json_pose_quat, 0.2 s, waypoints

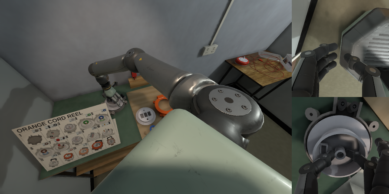R 640 -232 856, -6 -3 -100, -94 -33 7, 18, tips 0 -19 145, 23 79 145, 0 16 146, -23 77 145. L 121 284 435, 1 -1 -100, 1 -100 1, 13, tips 0 17 145, 23 -15 147, 0 -15 147, -23 -15 147. Base. Head -46 52. Camera 108 -54 1537, 43 -44 -79, -72 -70 0
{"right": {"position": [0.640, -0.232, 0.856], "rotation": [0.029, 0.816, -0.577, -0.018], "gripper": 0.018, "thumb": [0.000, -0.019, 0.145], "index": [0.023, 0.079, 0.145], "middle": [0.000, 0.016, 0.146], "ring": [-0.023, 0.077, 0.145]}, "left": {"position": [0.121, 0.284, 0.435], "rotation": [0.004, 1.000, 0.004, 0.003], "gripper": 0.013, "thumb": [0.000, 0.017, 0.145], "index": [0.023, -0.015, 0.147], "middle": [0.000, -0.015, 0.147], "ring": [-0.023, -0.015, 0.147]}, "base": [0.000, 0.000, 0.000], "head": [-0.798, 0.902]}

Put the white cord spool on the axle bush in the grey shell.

{"right": {"position": [0.640, -0.232, 0.852], "rotation": [0.028, 0.816, -0.577, -0.018], "gripper": 0.003, "thumb": [0.000, -0.006, 0.140], "index": [0.023, 0.078, 0.145], "middle": [0.000, -0.001, 0.139], "ring": [-0.023, 0.078, 0.145]}, "left": {"gripper": 0.014}}
